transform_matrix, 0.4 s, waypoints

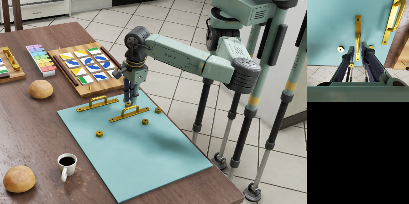R 639 8 83, 0 0 -100, -2 -100 0, 19. Base. Camera 1369 1023 986, -51 -63 -59, -82 57 11
matrix: 1.000 -0.016 0.000 0.639 -0.016 -1.000 0.003 0.008 0.000 -0.003 -1.000 0.083; gripper: 0.019
base: 0.000 0.000 0.000

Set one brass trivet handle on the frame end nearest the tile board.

matrix: 1.000 -0.016 0.001 0.639 -0.016 -1.000 0.004 0.007 0.001 -0.004 -1.000 0.050
